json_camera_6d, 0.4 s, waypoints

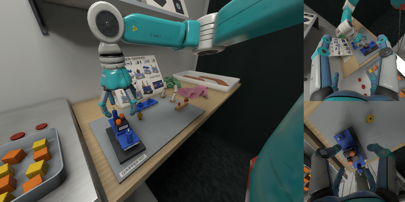R -98 19 331, 0 85 52, 80 31 -51, 80, tips 0 -48 123, 48 0 124, 0 46 124, -46 0 124. L -298 -122 50, 66 12 74, 67 35 -65, 126, tips 0 73 123, 73 0 123, 0 -73 123, -73 0 123. Base. Head -42 28. Camera 1181, 0 -88 -47
{"right": {"position": [-0.098, 0.019, 0.331], "rotation": [0.595, -0.418, 0.686, 0.804, 0.307, -0.509], "gripper": 0.080, "thumb": [0.000, -0.048, 0.123], "index": [0.048, 0.000, 0.124], "middle": [0.000, 0.046, 0.124], "ring": [-0.046, 0.000, 0.124]}, "left": {"position": [-0.298, -0.122, 0.050], "rotation": [0.339, -0.930, -0.144, 0.674, 0.347, -0.653], "gripper": 0.126, "thumb": [0.000, 0.073, 0.123], "index": [0.073, 0.000, 0.123], "middle": [0.000, -0.073, 0.123], "ring": [-0.073, 0.000, 0.123]}, "base": [0.000, 0.000, 0.000], "head": [-0.733, 0.487]}

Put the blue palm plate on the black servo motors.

{"right": {"position": [-0.044, -0.051, 0.465], "rotation": [0.736, -0.388, 0.554, 0.649, 0.637, -0.416], "gripper": 0.108, "thumb": [0.000, -0.060, 0.123], "index": [0.061, 0.000, 0.123], "middle": [0.000, 0.061, 0.123], "ring": [-0.060, 0.000, 0.123]}, "left": {"position": [-0.298, -0.122, 0.050], "rotation": [0.340, -0.929, -0.144, 0.674, 0.348, -0.652], "gripper": 0.126, "thumb": [0.000, 0.073, 0.123], "index": [0.073, 0.000, 0.123], "middle": [0.000, -0.073, 0.123], "ring": [-0.073, 0.000, 0.123]}, "base": [0.000, 0.000, 0.000], "head": [-0.733, 0.487]}
